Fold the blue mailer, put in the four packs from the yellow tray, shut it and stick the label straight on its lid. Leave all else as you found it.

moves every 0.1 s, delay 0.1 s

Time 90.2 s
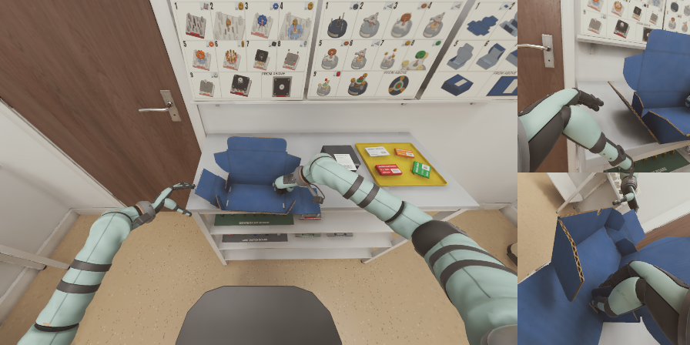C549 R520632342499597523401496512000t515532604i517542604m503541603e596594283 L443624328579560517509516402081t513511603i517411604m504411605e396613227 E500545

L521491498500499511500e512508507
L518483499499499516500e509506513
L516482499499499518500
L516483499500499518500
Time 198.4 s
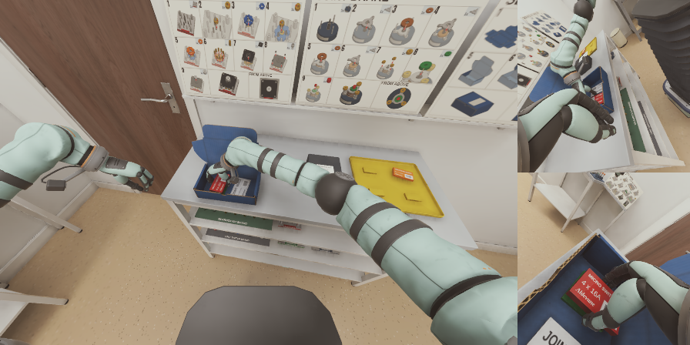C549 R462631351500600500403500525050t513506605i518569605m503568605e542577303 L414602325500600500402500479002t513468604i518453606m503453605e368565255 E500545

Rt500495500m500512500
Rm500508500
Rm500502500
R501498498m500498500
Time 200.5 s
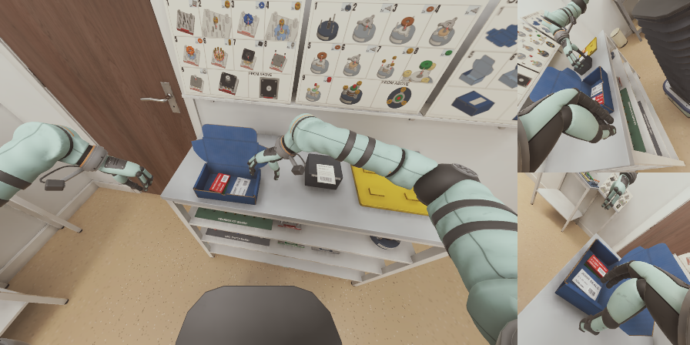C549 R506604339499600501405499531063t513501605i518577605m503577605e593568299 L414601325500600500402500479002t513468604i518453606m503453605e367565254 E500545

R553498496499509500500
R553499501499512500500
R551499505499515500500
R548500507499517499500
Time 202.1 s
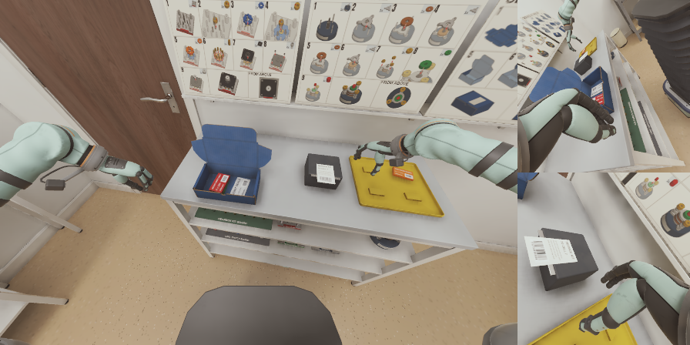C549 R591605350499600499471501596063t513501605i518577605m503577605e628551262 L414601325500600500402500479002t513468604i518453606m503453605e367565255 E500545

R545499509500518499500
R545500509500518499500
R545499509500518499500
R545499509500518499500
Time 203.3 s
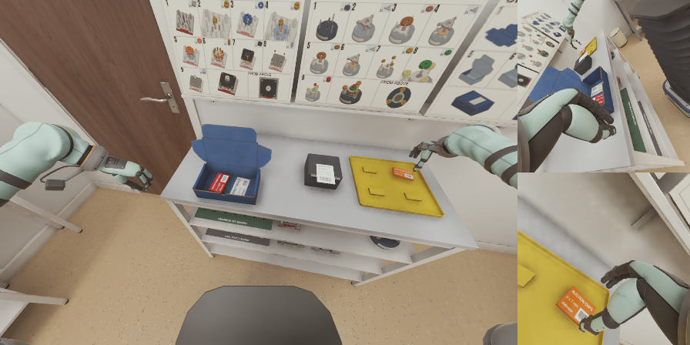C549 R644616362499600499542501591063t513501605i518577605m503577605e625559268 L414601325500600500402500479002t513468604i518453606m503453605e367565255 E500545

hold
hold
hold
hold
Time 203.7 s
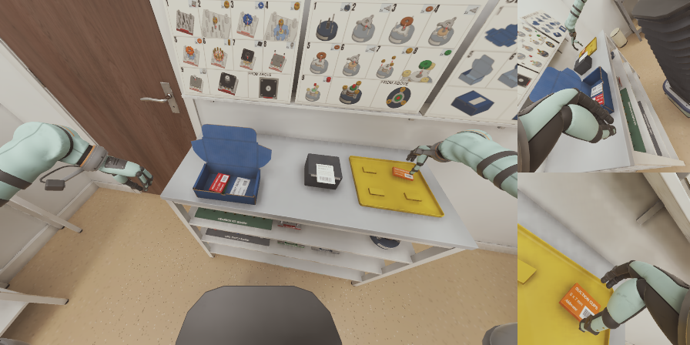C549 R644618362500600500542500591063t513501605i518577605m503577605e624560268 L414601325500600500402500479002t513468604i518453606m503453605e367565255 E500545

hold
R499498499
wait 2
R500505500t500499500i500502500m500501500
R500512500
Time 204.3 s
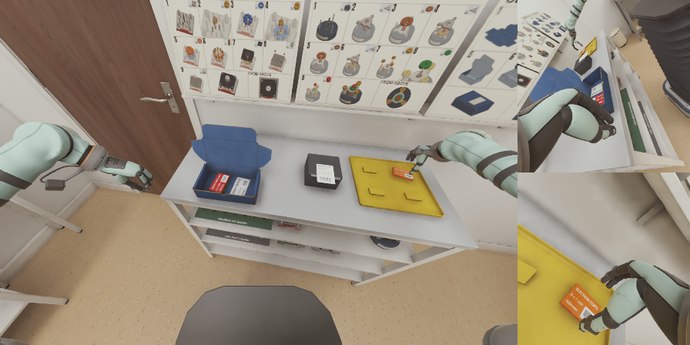C549 R643619362500600500542500591063t513501605i518577605m503577605e624560268 L414601325500600500402500479002t513468604i518453606m503453605e367565255 E500545

R501516500
R501518500500501500500
R500515499
R499512499
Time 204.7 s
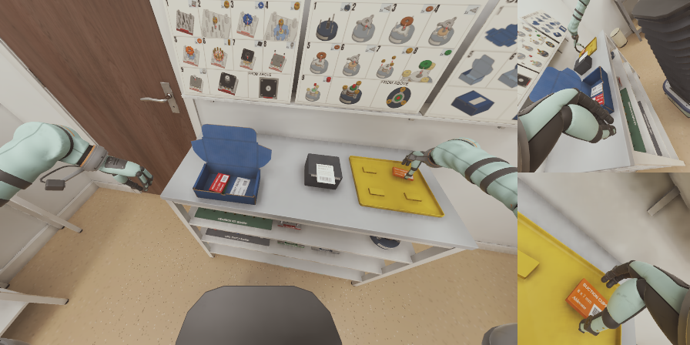C549 R644627362499600500543500590065t513500605i518579605m503578605e622564270 L414601325500600500402500479002t513468604i518453606m503453605e367565255 E500545

R500508499500500499500
R500505499
R500502498
R500500498
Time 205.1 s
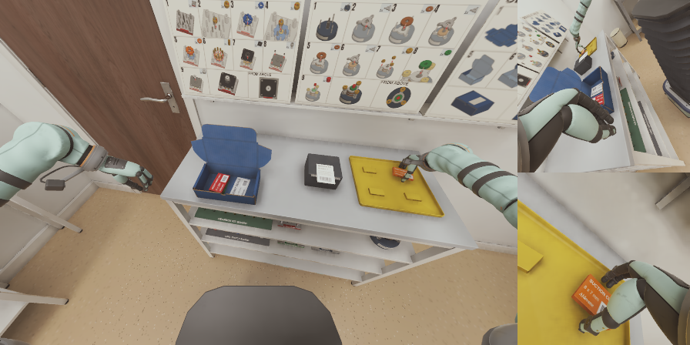C549 R644631362500600500543500590066t513500605i518579605m503578605e621567271 L414601325500600500402500479002t513468604i518453606m503453605e367565255 E500545

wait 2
Rt500503500i500497500m500497500
Rt500508500i500491500m500491500
Rt500512500i500488500m500488500
Rt500512500i500488500m500488500
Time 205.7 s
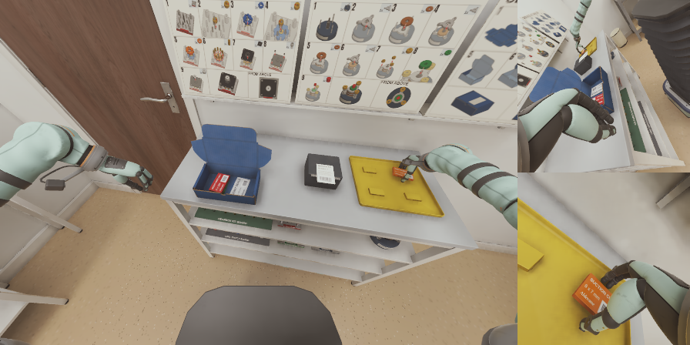C549 R644631362500600500543500590059t513503605i518575605m503575605e621567271 L414601325500600500402500479002t513468604i518453606m503453605e367565255 E500545

Rt500501500i500499500m500499500
Rt500505500i500497500m500499500
Rt500510499i500495500m500498500
Rt501514498i499491499m500495499
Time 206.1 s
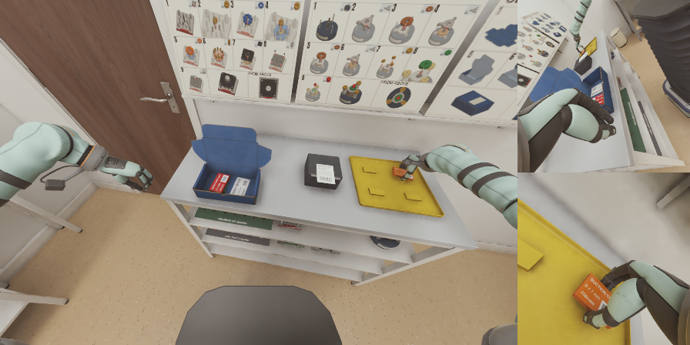C549 R644631362500600500543500590043t513511605i518567605m503567605e621567271 L414601325500600500402500479002t513468604i518453606m503453605e367565255 E500545

Rm500495499
Rt501513498i499489498m500493499
hold
R499498499
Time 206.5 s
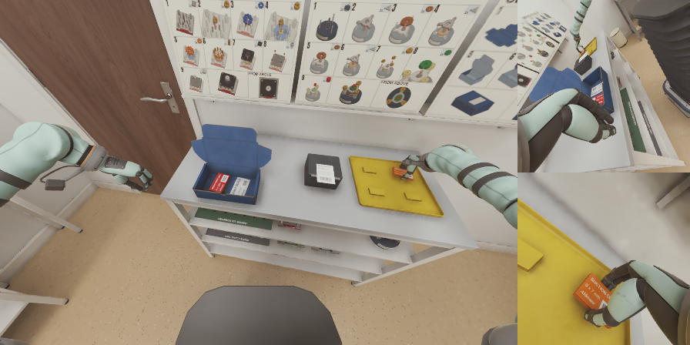C549 R644631362500600500543500590040t513513604i517565605m503565605e621567271 L414601325500600500402500479002t513468604i518453606m503453605e367565255 E500545

Rt501514498
R500497499
R500493499
R500485499
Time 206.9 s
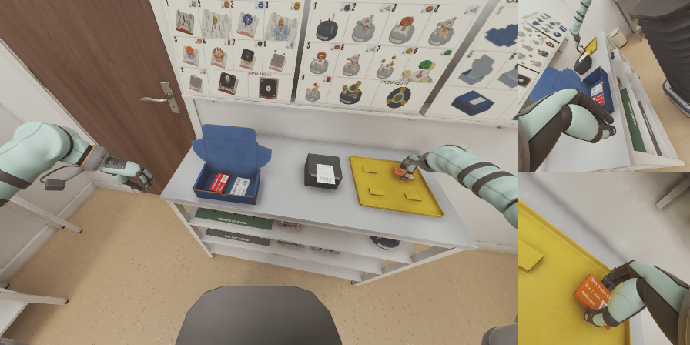C549 R644630362500600500543500590040t513512605i517565605m503565605e621567271 L414601325500600500402500479002t513468604i518453606m503453605e367565255 E500545

R499472499
R498460499
R494454498500498500500
R487453496500495501500
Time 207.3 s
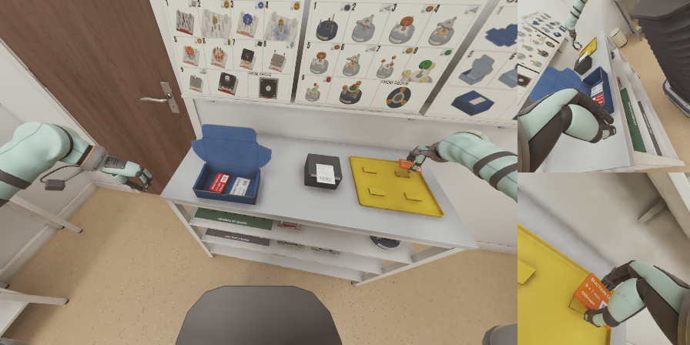C549 R643617362500600500543500590040t513512605i517565605m503565605e624561269 L414601325500600500402500479002t513468604i518453606m503453605e367565255 E500545

R473464492500489501500
R461478490500484500500
R456490489499482500500t500514498i501491499
R454496489499482501500e503493493
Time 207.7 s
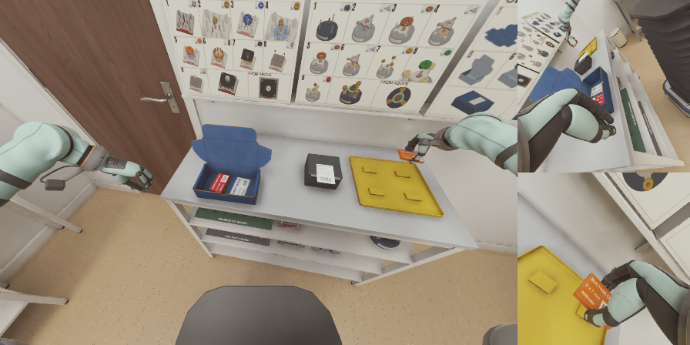C549 R630604359501600500525499597040t513512605i517565605m503565605e627553264 L414601325500600500402500479002t513468604i518453606m503453605e367565255 E500545

R453499489499482501500
R454499488500481501500
R454499488500481501500
R454499488499482501500
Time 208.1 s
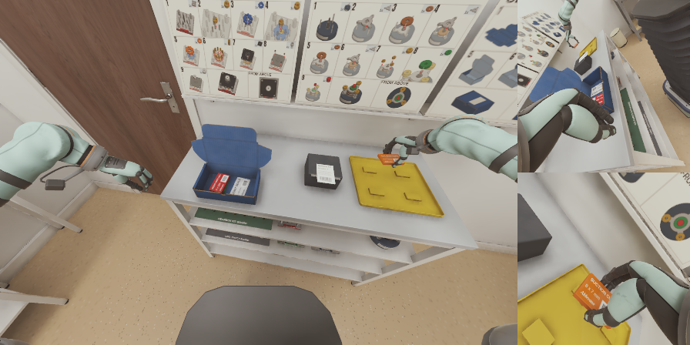C549 R610604355501600500498500600040t513512605i518565605m503565605e629550260 L414601325500600500402500479002t513468604i518453606m503453605e367565255 E500545

R453499489499482501500
R453499489500481501500
R454500489500481501500
R454499488500482501500
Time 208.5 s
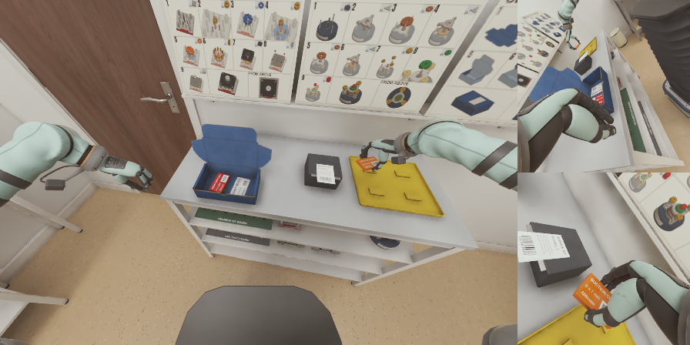C549 R589604350501600500470500595040t513512605i518565605m503565605e628552262 L414601325500600500402500479002t513468604i518453606m503453605e367565255 E500545

R454499488500482501500
R454499489500481501500
R454499489499481501500
R454498489499482501500
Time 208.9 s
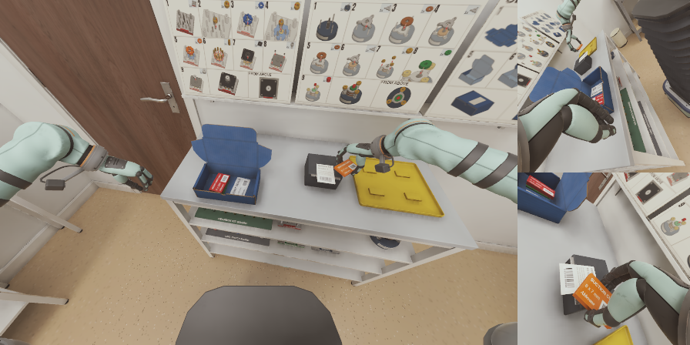C549 R568604346500600500444500583040t513512605i518565605m503565605e626555267 L414601325500600500402500479002t513468604i518453606m503453605e367565255 E500545

R455499488500482500500
R455499488500482500500
R455498489500482501500
R455498489500482501500
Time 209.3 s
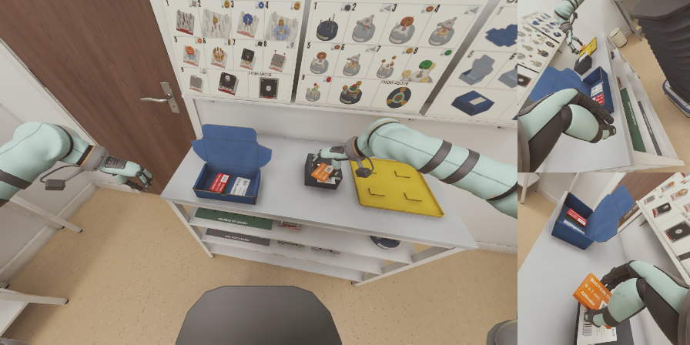C549 R548604341501600500424501564040t513512605i519565605m503565605e620560276 L414601325500600500402500479002t513468604i518453606m503453605e367565255 E500545

R453499489500482501500
R452499490500483501500
R451499494500485500500
R450500499500487500500
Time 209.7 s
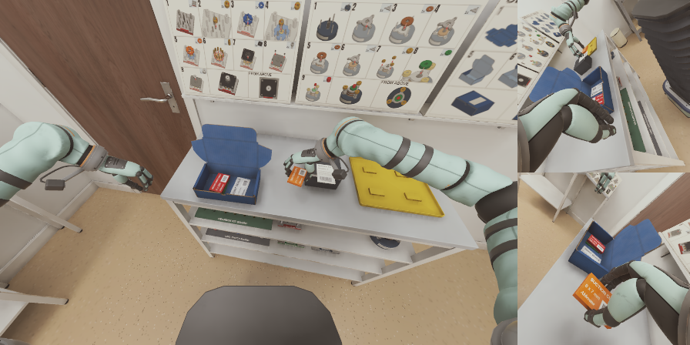C549 R527604337500600500409500542040t513512605i519565605m503565605e610565287 L414601325500600500402500479002t513468604i518453606m503453605e367565255 E500545

R450500504500491501500
R450500509500494501500
R451501512501496500500
R452502513501498501500
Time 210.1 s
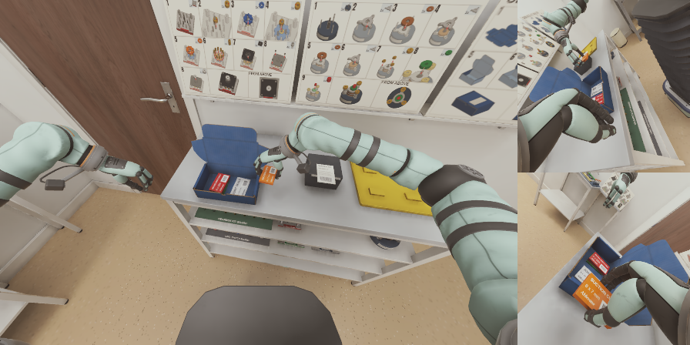C549 R504605340501600499404501529040t513512605i519565605m503565605e593568299 L414601325500600500402500479002t513468604i518453606m503453605e367565255 E500545

R453504514501499501500
R457508513501498501500
R470519510
R484530506
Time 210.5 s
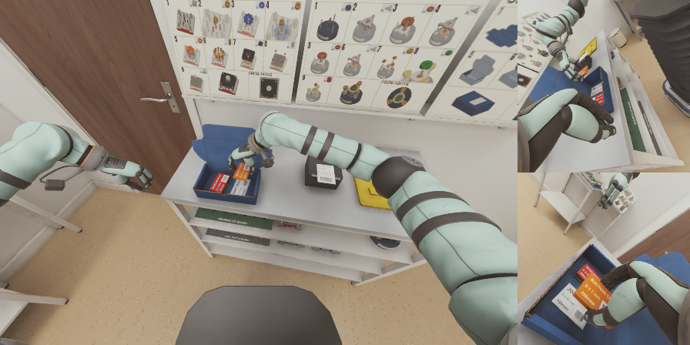C549 R484609346500600499403501525040t513512605i519565605m503565605e572569306 L414601325500600500402500479002t513468604i518453606m503453605e368565254 E500545

R494535503
R501536502
R503529501
R502520500
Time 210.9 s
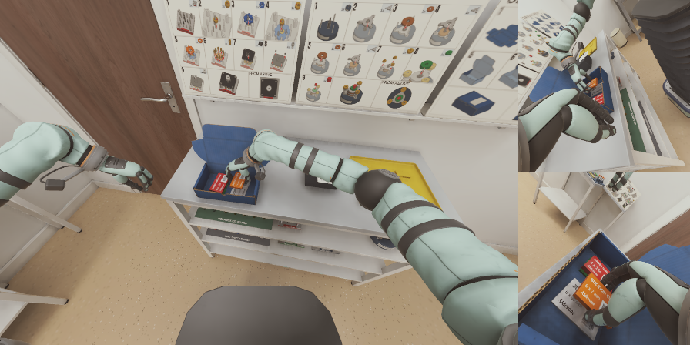C549 R481624348500600499403500525040t513512605i519565605m503565605e565577304 L414601325500600500402500479002t513468604i518453606m503453605e368564254 E500545

R501513499
R501509499t502514498i499491499
R501504499
hold
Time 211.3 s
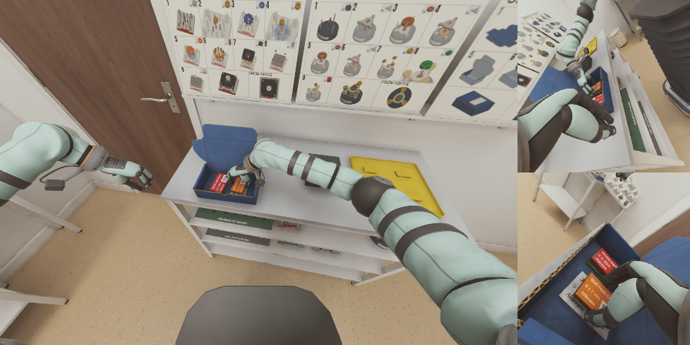C549 R481631348500600499403500526040t513512605i518565606m503565605e564581303 L414601325500600500402500479002t513468604i518453606m503453605e368565254 E500545

hold
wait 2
R502498499
R503498499
hold
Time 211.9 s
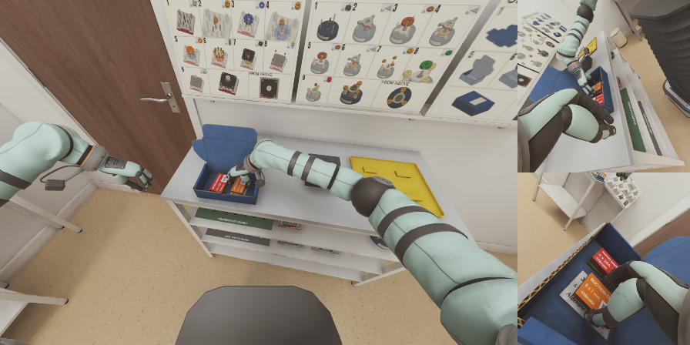C549 R481631348500600500403500526040t514512605i518565606m503565605e564581303 L414601325500600500402500479002t513468604i518453606m503453605e368565254 E500545

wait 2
Rt500507499i500495499m500497499
Rt499500500i500499500m500499500
Rt500499500i500501500m500501500
Rt500499500i500502500m500502500
Rt500499500i500503500m500503500
Rt500498500i500503500m500503500
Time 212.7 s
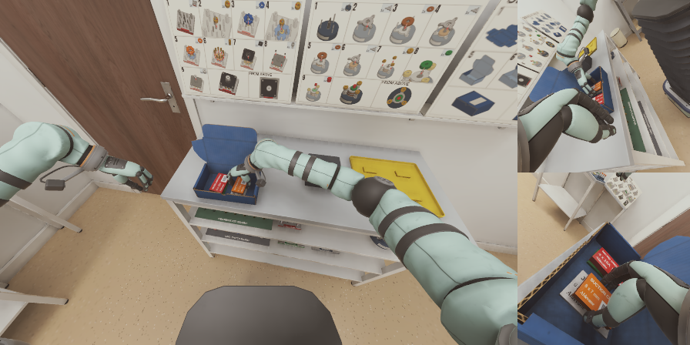C549 R481631348500600500403500526044t513510605i518567606m503567605e564581303 L414601325500600500402500479002t513468604i518453606m503453605e368565254 E500545

Rt500493500i500508500m500508500
Rt500494500
Rt500496500m500505500
hold
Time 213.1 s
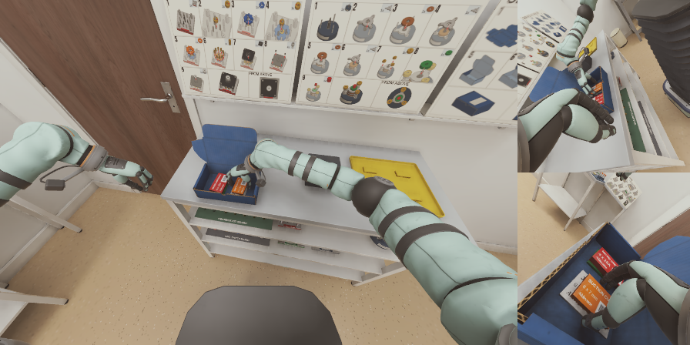C549 R481631348500600500403500526057t513504605i518574606m503574605e564581303 L414601325500600500402500479002t513468604i518453606m503453605e368565254 E500545

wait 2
R501495498
R501488498
R501476499
R501461499
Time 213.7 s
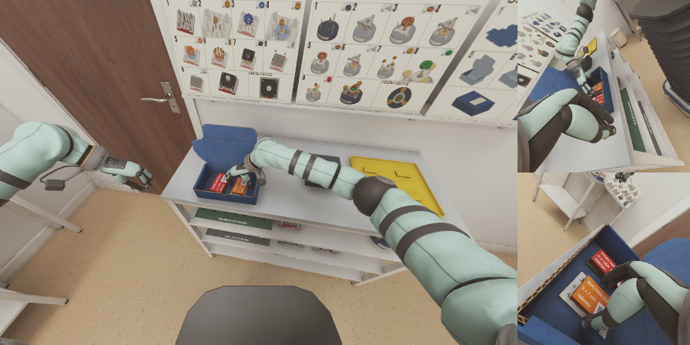C549 R481628348500600500403500526058t513504605i518575606m503575605e565580303 L414601325500600500402500479002t513468604i518453606m503453605e368565254 E500545

R505454495
R512453491500501500500
R522461486500502500500
R535473480499503500500
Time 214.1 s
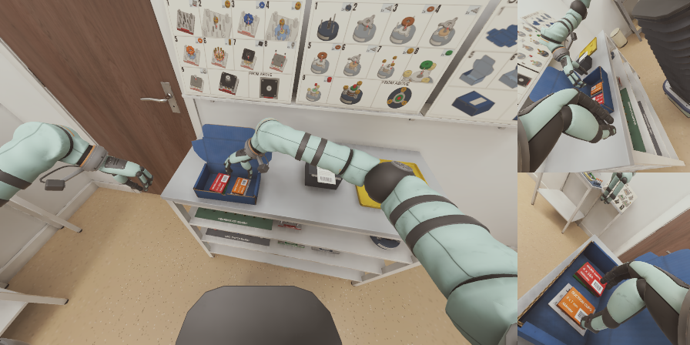C549 R484610346500600500404500527059t513504605i518575606m503575605e570571306 L414601325500600500402500479002t513468604i518453606m503453605e368565254 E500545

R539484479499504500500
R534490481499503500500
R523494487499502499500
R510497494
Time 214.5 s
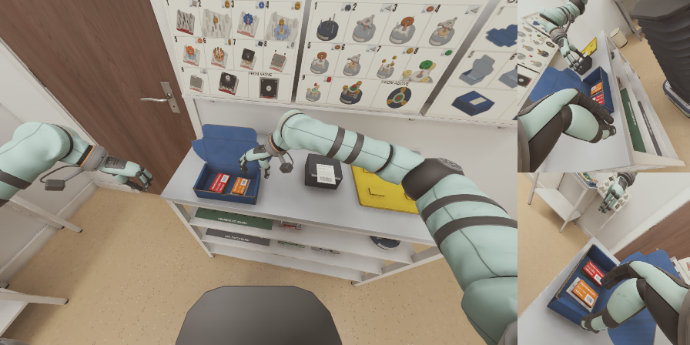C549 R498602338499600501405499532059t513504605i518575606m503575605e587567302 L414601325500600500402500479002t513468604i518453606m503453605e367565255 E500545

hold
hold
hold
hold
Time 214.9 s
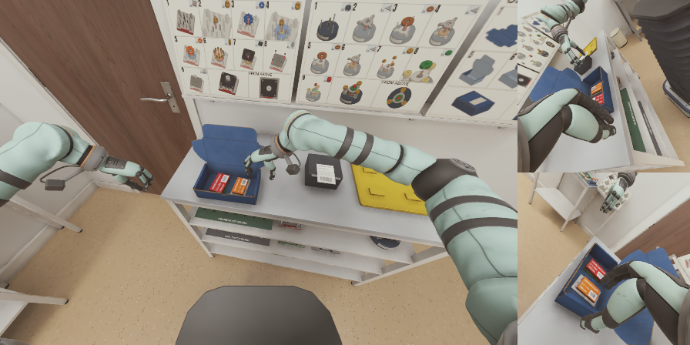C549 R500601337500600500405500532059t513504605i518575606m503575605e589566302 L414601325500600500402500479002t513468604i518453606m503453605e368565254 E500545

R503498499 L503498498 B500501499
R503499499 L503498498 B500502499
R503499499 L503498498 B500504499
R504498499500499500500 L504499497500499500500 B500505498
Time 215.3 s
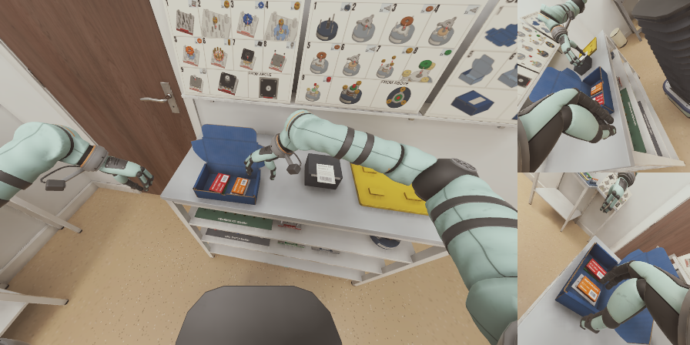C549 R501601337500600500405500532059t513504605i518575606m503575605e589566302 L414601325500600500402500479002t513468604i518453606m503453605e367565255 E500545

R504498499 L504499497 B500506497
R505499499 L506498497 B500508497
R506499499 L507498496 B500509496
R507499499500499500500 L507498496500499500500 B501510495
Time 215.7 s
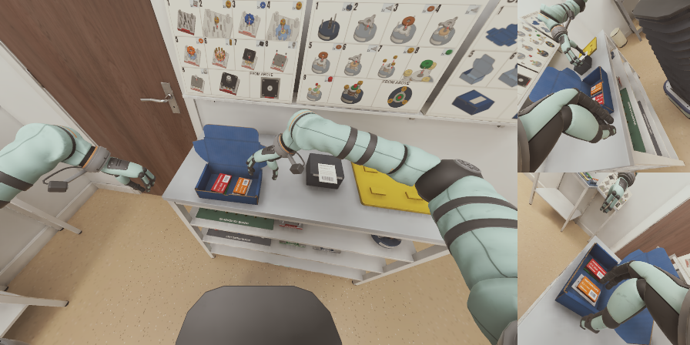C549 R502601337500600500405500531059t513504605i518575606m503575605e591566301 L416601324500600500402500478002t513468604i518453606m503453605e367565254 E500545

R508498498 L508498496 B501511495
R508499499500499500500 L509499497500499500500 B500511495
R509499499500498500500 L509499496 B500512495
R510498498 L510498494500499500500 B500514494
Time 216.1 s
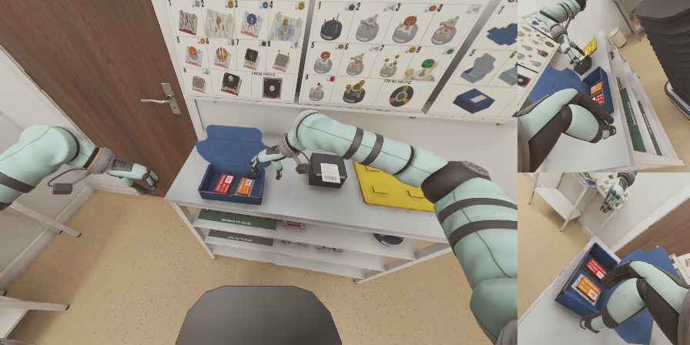C549 R506601337500600500405501530059t513504605i518575606m503575605e593566299 L420601323500600500403500477002t513468604i518453606m503453605e367565254 E500545

R509498499500499500500 L510498494500498500500 B500514494
R509499499500499500500 L510498495 B500514494
R511499499500498500500 L511499496500499500500 B501515493
R511499500 L512499496 B501516493
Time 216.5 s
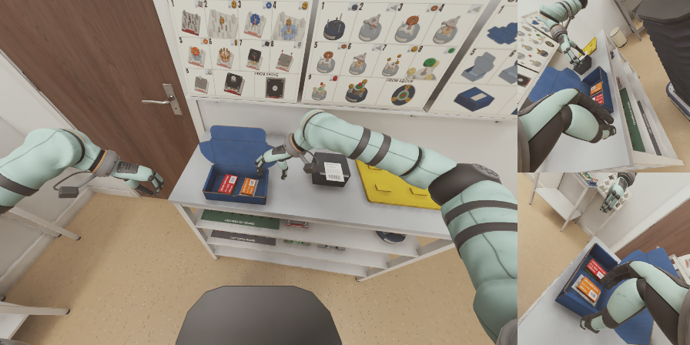C549 R510601337500600500404500528059t513504605i518575606m503575605e596566298 L424601321499600500403499475002t513468604i518453606m503453605e367565254 E500545

R511499501500499500500 L512498496500498500500 B500516493
R511498499500499500500 L512498495 B500516493
R511498498500498500500 L512498494501499499500 B501517493
R511499499 L512498494501499499500 B501517492
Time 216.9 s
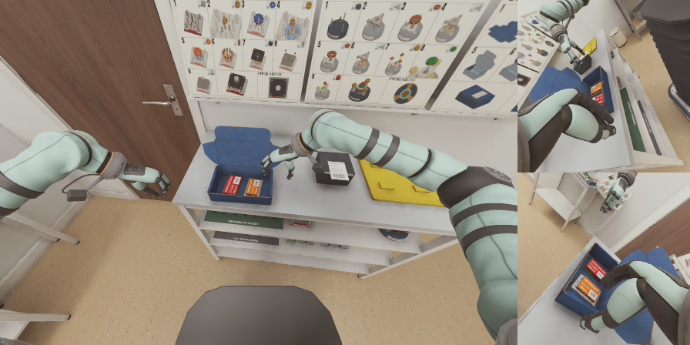C549 R514601337500600500403500526059t513504605i518575606m503575605e599565296 L429601319499600500404499472002t513468604i518453606m503453605e367565255 E500545

R511499500500499500500 L511499496500498500500 B500516492
R511499500500498500500 L512499496 B500516493
R511498499 L512498495500499500500 B500516493
R511498500500499500500 L512498495500498500500 B500516493
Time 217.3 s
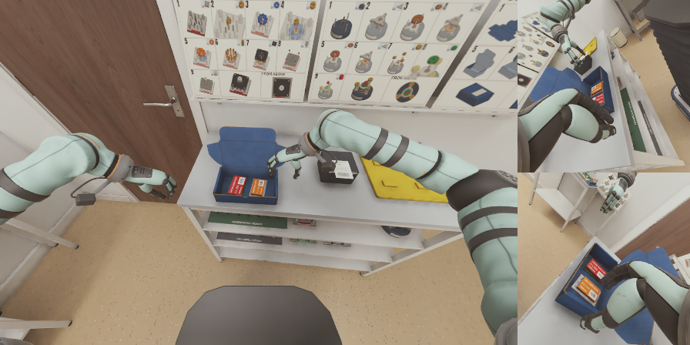C549 R519601337500600500403500523059t513504605i518575606m503575605e602565294 L434601318500600500404500470002t513468604i518453606m503453605e368565256 E500545

R510499500500499500500 L511498495 B501515493
R510499500500499500500 L511499496500499500500 B501514494
R510499500500499500500 L511499497 B500514494
R509499499500499500500 L510498497500499500500 B500513494
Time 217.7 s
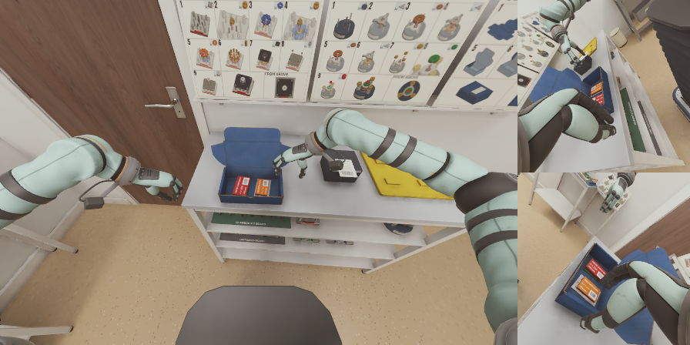C549 R523601338500600500402500522059t513504605i518575606m503575605e605565292 L439601316499600500405499468002t513468604i518453606m503453605e369566257 E500545

R508498499501498500500 L509498496 B500512495
R508498500 L509498496500499500500 B500512495
R507499500 L508498496 B501511495
R507499499 L507499497501499499500 B501509496
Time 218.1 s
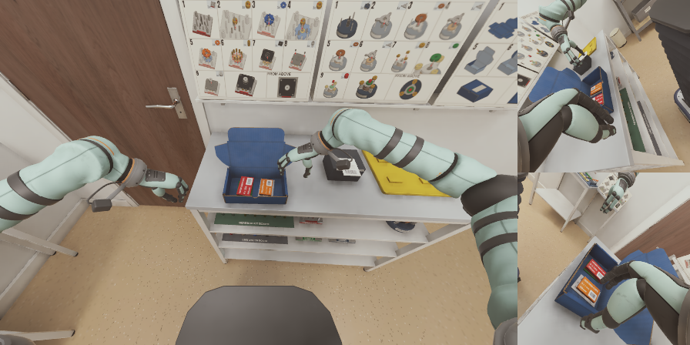C549 R527601338500600500402500520059t513504605i518575606m503575605e607565290 L443601315499600500406499467002t513468604i518453606m503453605e369567259 E500545

R506499500499499500500 L507499499 B500508496
R506499500 L507498498500499500500 B500507497
R505498499 L505498497 B500506497
R504498499 L504498497 B500505498
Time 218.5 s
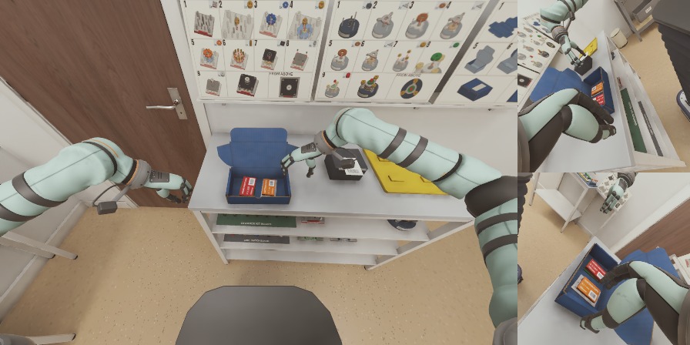C549 R529601338500600499402500519059t513504605i518575606m503575605e608564289 L446601314500600500406500465002t513468604i518453606m503453605e370567260 E500545

R503499499 L503499498 B500503499
R502499499501499500500 L502499499 B500502499
hold
R501499499500500500500
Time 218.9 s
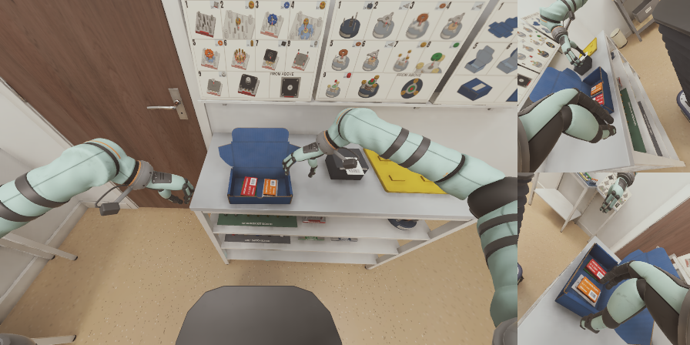C549 R530601338500600500402500518059t513504605i518575606m503575605e608564289 L447601314500600500406500465002t513468604i518453606m503453605e370568261 E500545

hold
R500498499
hold
hold
R494501500502499500500t500502500i500499500m500498500 L501499504497498498500
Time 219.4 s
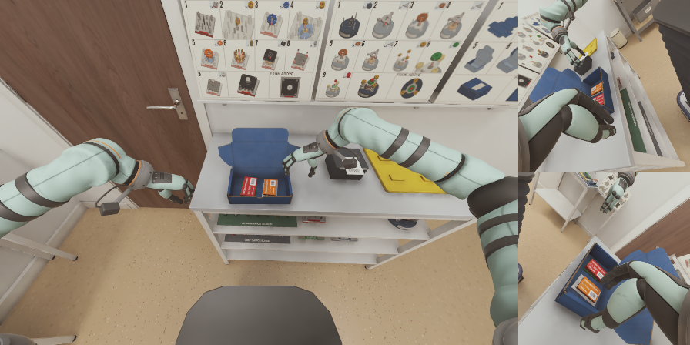C549 R530601338500600500402500518059t513504605i518575606m503575605e608564289 L447601314500600500406500465002t513468604i518453606m503453605e370568261 E500545

R487504500503499500500t500505500i500496500m500495500 L502500511494495496500
R482507501504498500500 L503501516491493494500
R478508502505497500500t499504500i500496500m500495500 L504501519489491493500
R477509502505497500500t499504500i500496500m500495500 L504501520488490493500
